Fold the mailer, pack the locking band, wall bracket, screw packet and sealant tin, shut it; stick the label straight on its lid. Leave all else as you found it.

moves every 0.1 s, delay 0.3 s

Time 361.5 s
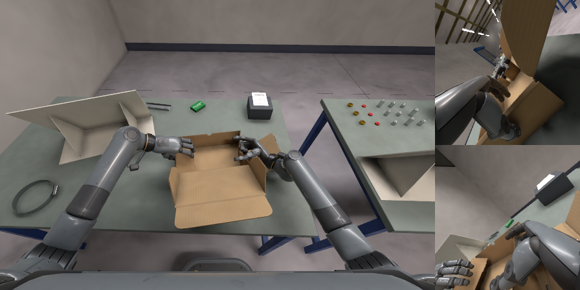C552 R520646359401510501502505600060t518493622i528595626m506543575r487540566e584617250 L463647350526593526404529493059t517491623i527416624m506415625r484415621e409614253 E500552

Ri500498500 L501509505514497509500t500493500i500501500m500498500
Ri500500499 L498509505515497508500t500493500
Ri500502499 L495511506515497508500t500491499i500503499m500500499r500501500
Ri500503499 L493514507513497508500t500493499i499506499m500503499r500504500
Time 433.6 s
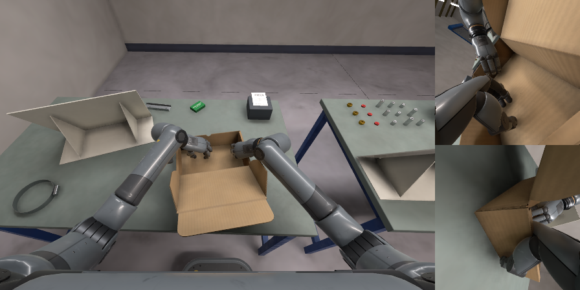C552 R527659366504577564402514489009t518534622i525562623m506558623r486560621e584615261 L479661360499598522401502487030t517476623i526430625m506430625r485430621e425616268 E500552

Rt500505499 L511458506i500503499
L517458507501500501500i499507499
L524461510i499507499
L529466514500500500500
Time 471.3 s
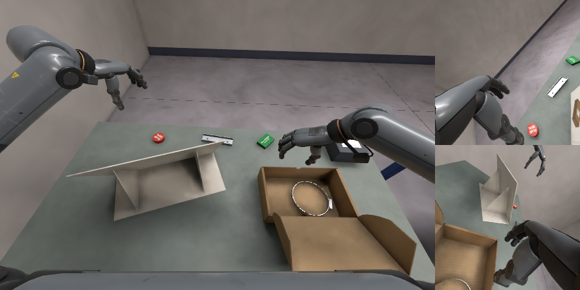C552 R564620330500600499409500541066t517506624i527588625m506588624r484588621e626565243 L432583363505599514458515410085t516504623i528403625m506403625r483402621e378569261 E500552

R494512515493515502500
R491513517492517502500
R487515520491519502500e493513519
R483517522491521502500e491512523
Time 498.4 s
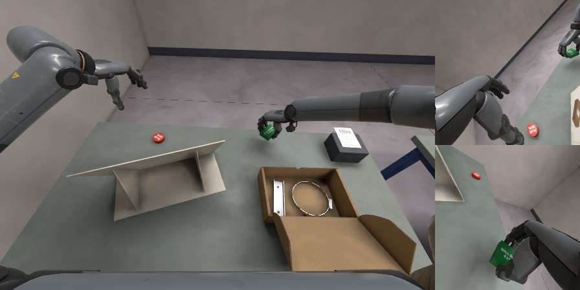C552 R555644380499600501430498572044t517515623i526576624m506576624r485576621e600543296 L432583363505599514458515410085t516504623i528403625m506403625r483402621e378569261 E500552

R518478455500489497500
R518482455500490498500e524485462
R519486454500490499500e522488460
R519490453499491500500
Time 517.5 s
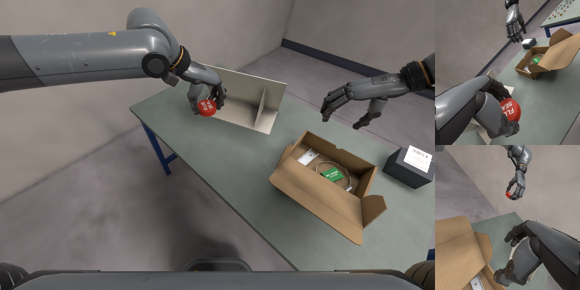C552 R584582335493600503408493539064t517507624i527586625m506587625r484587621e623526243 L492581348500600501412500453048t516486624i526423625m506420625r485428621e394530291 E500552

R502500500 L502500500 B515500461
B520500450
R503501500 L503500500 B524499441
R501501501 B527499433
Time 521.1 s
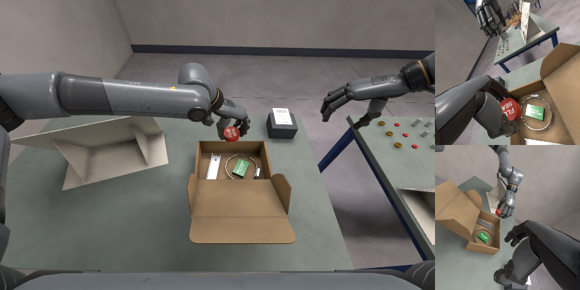C552 R584583335494600503408493539063t517507624i527586625m506587625r484587621e623525241 L514612345500600500405500468048t517486624i526423625m506421625r485428621e410545304 E500552

L515547497501503499500
L510546498500502499500
L504547499
L501544500
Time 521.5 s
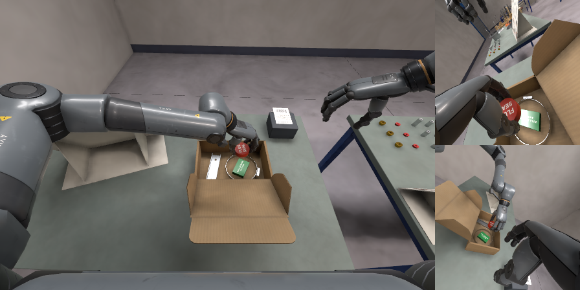C552 R584582335494600503408493539063t517507624i527586625m506587625r484587621e623525241 L523634343500600500403500475048t517486624i526423625m506421625r485428621e420556308 E500552

L500533500501500500500
L500518500
L499512499e503504499
L499511500
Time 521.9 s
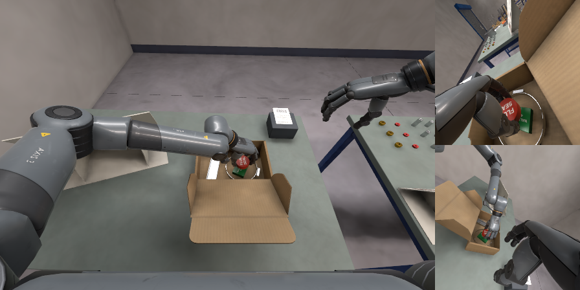C552 R584582335494600503408493539063t517507624i527586625m506587625r484587621e623525241 L524650343500600500403500476048t517486624i526423625m506421625r485428621e425568307 E500552

L500506500
L500502500
hold
hold
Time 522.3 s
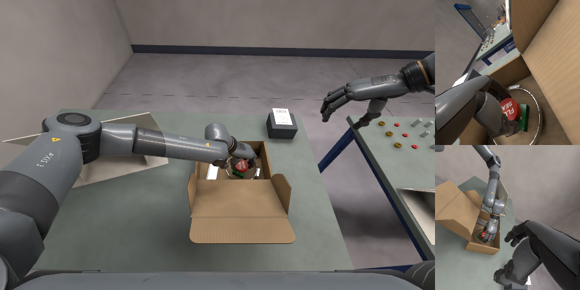C552 R584583335494600503408493539063t517507624i527586625m506587625r484587621e623525241 L524655343500600500403500476048t517486624i526423625m506421625r485428621e426570307 E500552

Lt501480496i499511498m500508498
Lt500493500i500504500m500503500
Lt500501500i500499500m500499500
Lt500501500i500499500m500499500r500498500
Lt501501500i500498500m500498500r500497500
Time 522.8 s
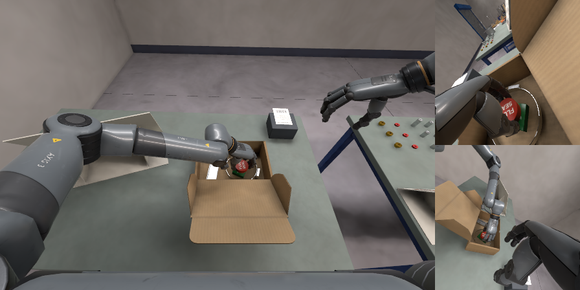C552 R584583335494600503408493539063t517507624i527586625m506587625r484587621e623525241 L524655343500600500403500476049t517487624i526423625m506420625r485428621e426570307 E500552

Lt500502500i500498500m500498500r500496500
Lt500505500i501494500m500494500r499493500
Lt500508500i501491500m500492500r499485500
Lt500506500m500494500
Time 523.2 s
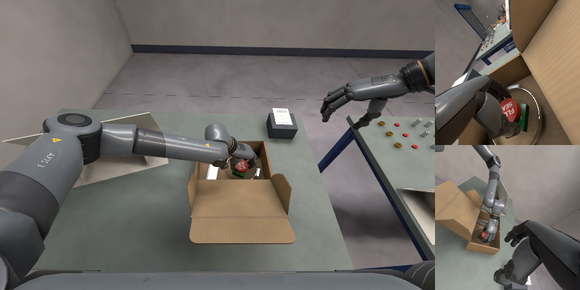C552 R584583335494600503408493539063t517507624i527586625m506587625r484587621e623525241 L524655343500600500403500476054t517489624i527420625m506418625r485426621e426570307 E500552

Lt500503500
hold
hold
hold
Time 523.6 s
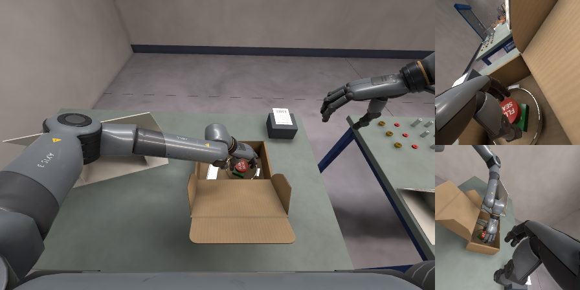C552 R584583335494600503408493539063t517507624i527586625m506587625r484587621e623525241 L524655343500600500403500476068t517496624i527412625m506411625r484411621e426570307 E500552

L500498500
L500495500
L500488500
L500479499
L500470499
L499463500
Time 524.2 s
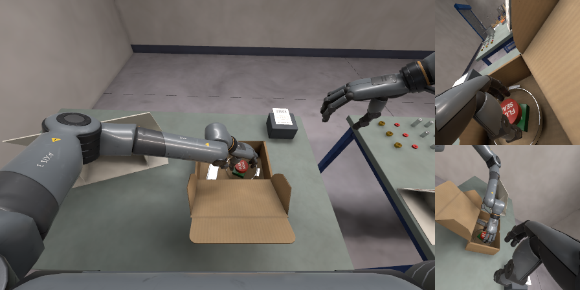C552 R584583335494600503408493539063t517507624i527586625m506587625r484587621e623525241 L524652343500600500403500476069t517496624i527412625m506411625r484411621e425569307 E500552

L500461500
L498465500500500499500
L485473498502500493500e472486491
L472480495505500486500
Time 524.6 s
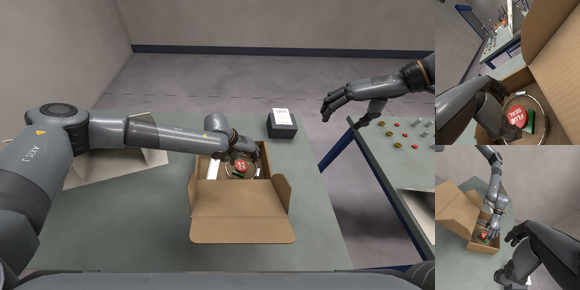C552 R584583335494600503408493539063t517507624i527586625m506587625r484587621e623525241 L524639343500600501403500476069t517496624i527412625m506411625r484411621e421561308 E500552

L465485493507499483500
L465486493508498482500
L466487493508498483500
L468488493510497484500
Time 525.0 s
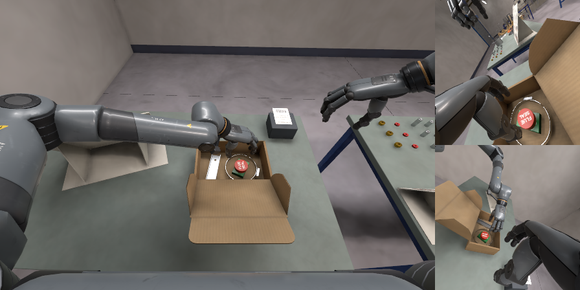C552 R584583335493600503408493539063t517507624i527586625m506587625r484587621e623525241 L516628342514599506404515476069t517496624i527411625m506411625r484411621e404558300 E500552

L468489492511497485500
L466490491512498486500
L466491491514498488500
L466492491516499489500
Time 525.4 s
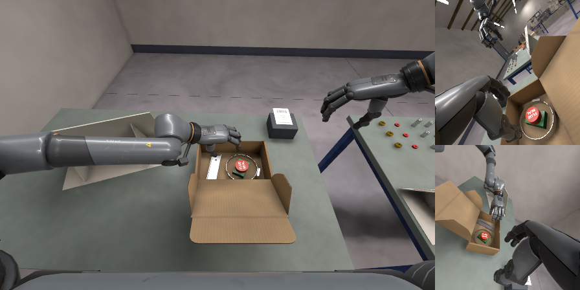C552 R584583335493600503408493539063t517507624i527586625m506587625r484587621e623525241 L503621339537590521412541476069t517496624i527411625m506411625r484411621e387565281 E500552

L468493491517500491500
L470493492518501493500
L471494492518502494500
L472495492518502496500
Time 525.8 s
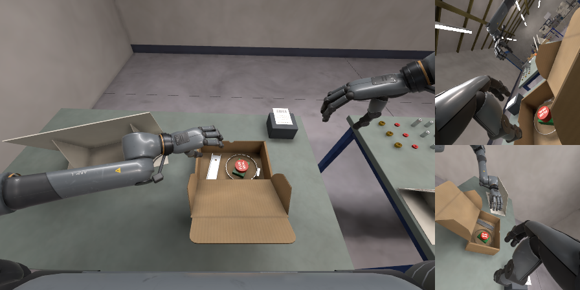C552 R584582335493600503408493539063t517507624i527586625m506587625r484587621e623525241 L489616336551576541421560487069t517496624i527411625m506411625r484411621e378570260 E500552

L473496493519503497500
L475496493519504498500
L477496493518505500500
L478497494518506501500
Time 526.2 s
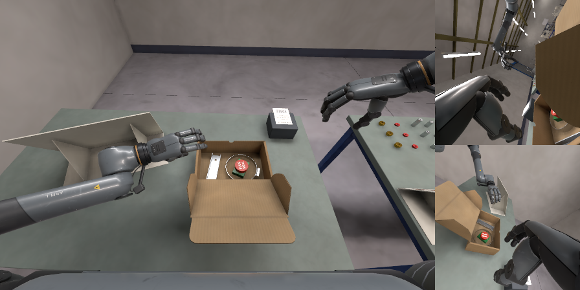C552 R584583335493600503408493539063t517507624i527586625m506587625r484587621e623525241 L476613333558558557426567507069t517496624i527411625m506411625r484411621e374568248 E500552

L480496494518507502500
L480496494517507503500
L481496495517507504500
L483495495516508505500
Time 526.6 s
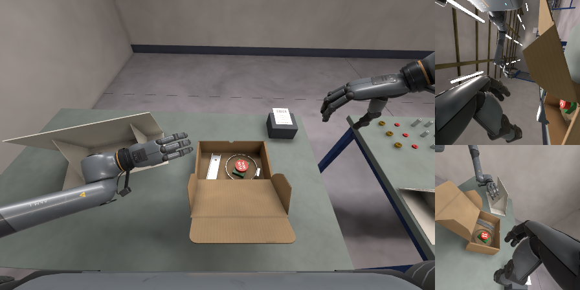C552 R584583335494600503408493539063t517507624i527586625m506587625r484587621e623525241 L467610330563541566427561531069t517496624i527411625m506411625r484411621e372563245 E500552

L484494495516509506500
L484494496515509506500
L484494496515509507500
L486494496514509507500
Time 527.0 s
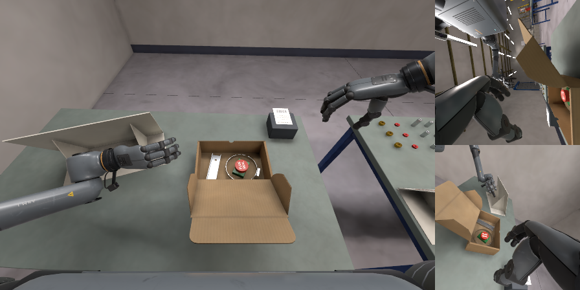C552 R584582335494600503408493539063t517507624i527586625m506587625r484587621e623525241 L459607328568529567429545553069t517496624i527411625m506411625r484411621e372558244 E500552

L492496498508505504500
hold
L500500500
L500500500500500500500
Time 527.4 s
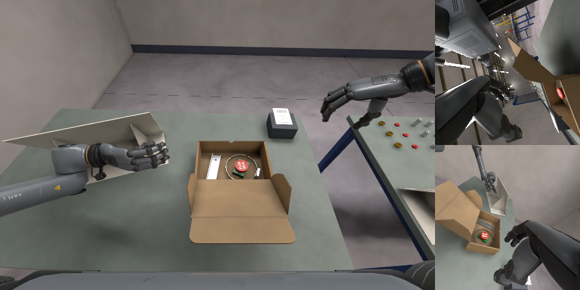C552 R584582335494600503408493539063t517507624i527586625m506587625r484587621e623525241 L453604326574522563433525570069t517496624i527411625m506411625r484411621e372554244 E500552

hold
R500501501
R501504504502500498500
R503509509504500496500
R504514513506499494500
R505517517507498492500
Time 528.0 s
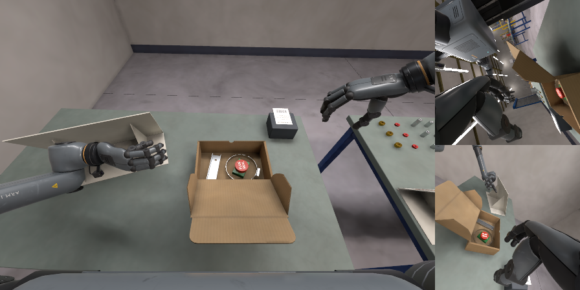C552 R584583336495600504408494539063t517507624i527586625m506587625r484587621e623525242 L453604326574522563433525570069t517496624i527411625m506411625r484411621e372554244 E500552

R505520521510497490500
R504524525512496489500
R501526528515494488500
R499526530517492488500e501510515
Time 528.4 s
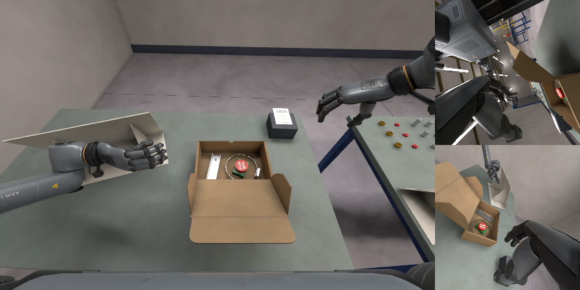C552 R587590344506599515407500536063t517507624i527586625m506587625r484587621e623526246 L453604326574522563433525570069t517496624i527411625m506411625r484411621e372554244 E500552

R495525530519491488500e502514514
R492524530521490489500e502515512
R489520529523489492500e501515512
R486516525524490494500e502517507
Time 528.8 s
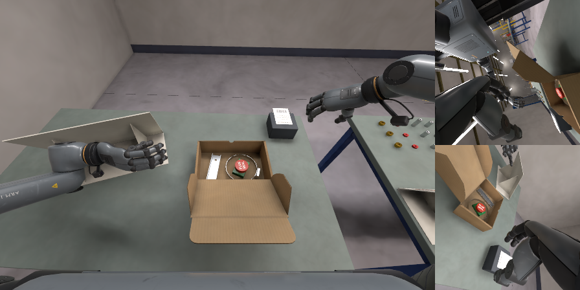C552 R587602358520590539404510527063t517507624i527586625m506587625r484587621e623530253 L453604326574522563433525570069t517496624i527411625m506411625r484411621e372554244 E500552

R483512521524489496500e502518506
R478509514524487499500e503520502
R473506508524486501500e503522501
R470505501525483502500
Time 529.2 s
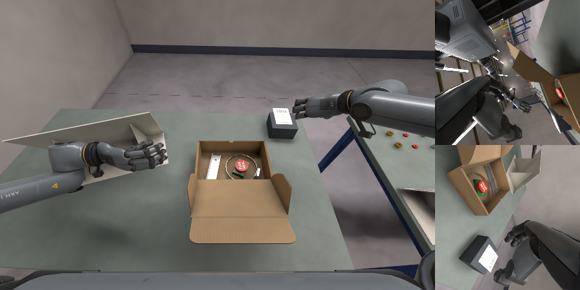C552 R581608370519569569402512515063t517507624i527586625m506587625r484587621e624537258 L453604326574522563433525570069t517496624i527411625m506411625r484411621e372554244 E500552

R474503495525481503500e503524496
R484502490525482502500e503526492
R491503484525483501500e503526489
R495506477523483500500e502525487 Le499496501
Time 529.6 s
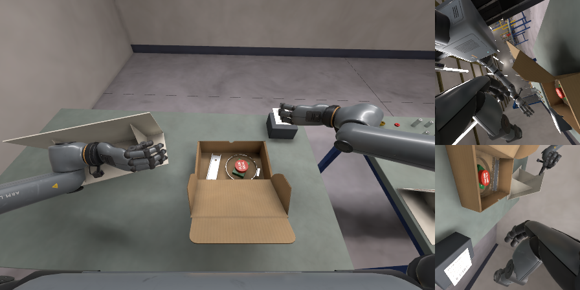C552 R568610372498540592400508494064t517507624i527586625m506587625r484587621e625547257 L453605326574522563433525570069t517496624i527411625m506411625r484411621e372554244 E500552

R497509469521482500500e502523484
R497514460519481500500e501523483
R498518453516480499500e501520479
R499520448514480499500e500519479
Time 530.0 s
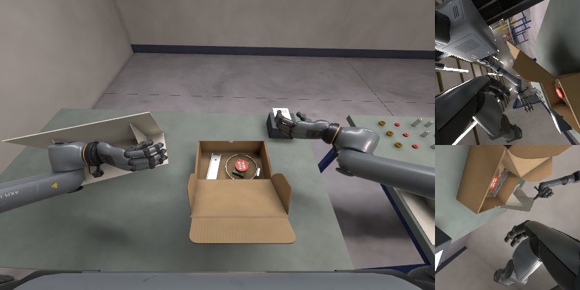C552 R564611362473508596405513472064t517507624i527586625m506587625r484587621e626557251 L453604326574522563433525570069t517496624i527411625m506411625r484411621e372553245 E500552

R500522443511481500500e500516477
R502522440508481500500e499514477
R504522440506482500500e498513477
R506522440504483500500e498509478
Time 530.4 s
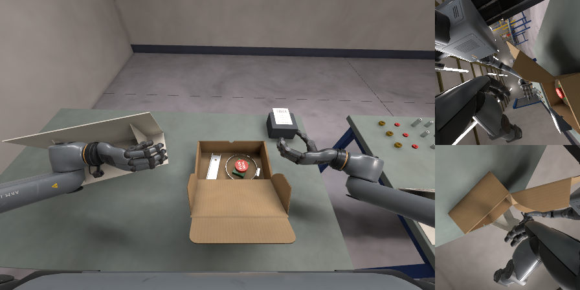C552 R563619339446490584417522449064t517507624i527586625m506587625r484587621e627565242 L453604326574522563433525570069t517496624i527411625m506411625r484411621e372553245 E500552

R506520443502484500500e498507480
R506517447501485500500e498506482
R507514451500487500500e498504483
R507511457499489501500e498503485
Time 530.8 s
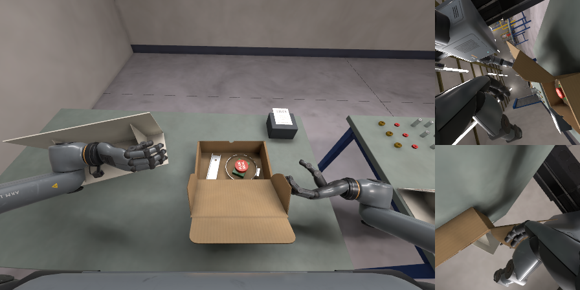C552 R564628313427485567432526431064t517507624i527586625m506587625r484587621e626569232 L452605326574522563433525570069t517496624i527411625m506411625r484411621e372553245 E500552

R506509464498491501500e498502488
R505507472498493500500e498502490
R504505481499495500500
R502503490
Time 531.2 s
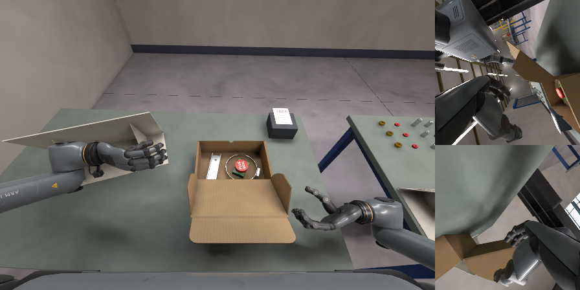C552 R566634293417486554444524421064t517507624i527586625m506587625r484587621e625570225 L453604326574522563433525570069t517496624i527411625m506411625r484411621e372553245 E500552

R501500497
R500499499500499500500
hold
hold
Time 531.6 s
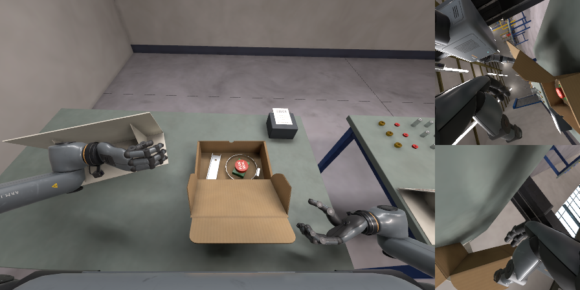C552 R568635288415486550448523418064t517507624i527586625m506587625r484587621e625570223 L453604326574522563433525570069t517496624i527411625m506411625r484411621e372553245 E500552

R485499501i500499500r500498500 Lt500498500i500502500m500503500r500503500
R469498501t500505500i500497500m500498499 Lt500496500m500501500r500504500
R464497501t500502500i500499500 Lt501483499i499509500m500505499
R465495502499500500500t500506500i500496500m500498500 L499500499t500497500i500502500m500503500
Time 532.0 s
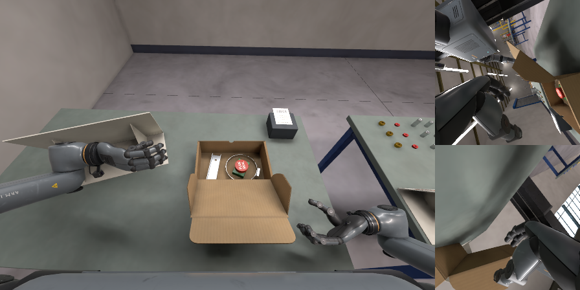C552 R565635288414486550448523418063t517507624i527586625m506587625r484587621e625570223 L452604326574522563433525570068t517496624i527412625m506411625r484411621e372553245 E500552

R469488507497501500500t500499500i500501500 Lt500488499i499508499m500506499
R475479513495501500500i500501500 L501500499t499506500i500498500m500500501
R486471521489503501500 L505501499501500500500m500499500
R495467528484504501500 L509504497
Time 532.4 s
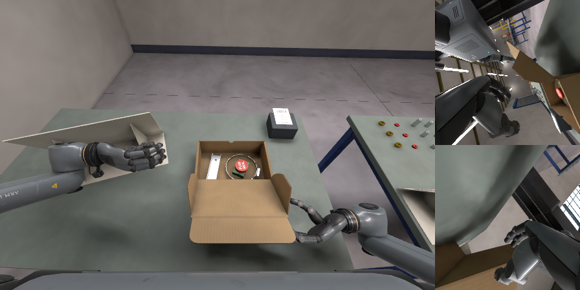C552 R550632290415487551448522418057t517511624i527583625m506585625r484585621e624572223 L452604326574522563433525570053t517486624i527418625m506416624r484414621e372553245 E500552

R498469532482505500500 L516508493502501500500i500498500
R497474535482505500500 L524512491503501500500
R496479541482505501500 L529516492502501500500
R495484546483506500500 L530517494501501500500
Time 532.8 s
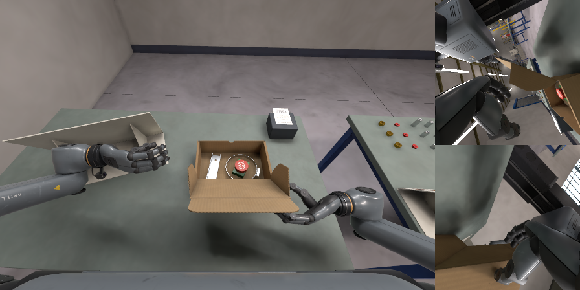C552 R546619301418498557443504418060t517509624i527585625m506585625r484585621e626567227 L457606324575520563434523571059t516491624i527416625m506415625r484414621e372555245 E500552

R494492549483506499500 L525511498
R494498546483506499500t499499500 L517504502
R497500528489504499500 L508501502
R499500508
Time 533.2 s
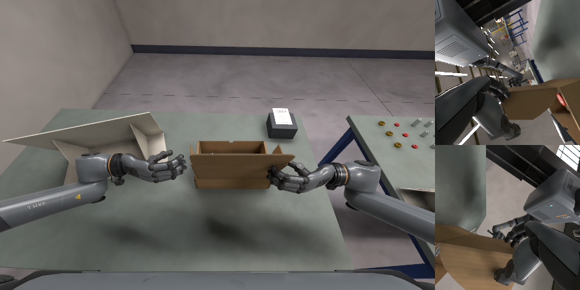C552 R543613323424517562436480426060t517508624i527585625m506585625r484585621e626570238 L470613322575519563434522572060t516491624i527415625m506415625r484414621e373565247 E500552

hold
Rt500501500 L500499498
R500500500
hold
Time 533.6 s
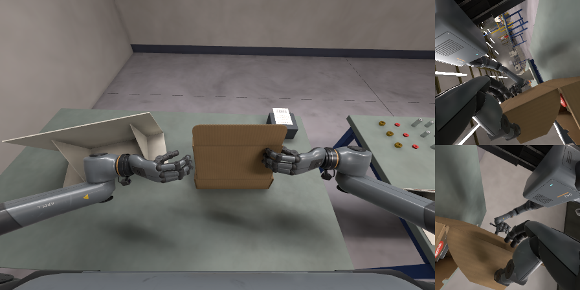C552 R543613328425521563434476429061t516507624i527585625m506585625r484585621e625572242 L471613322575519563434522572060t516491624i527415625m506415625r484414621e374567248 E500552

R500501501t501501500
R500500501
hold
Rt500501500
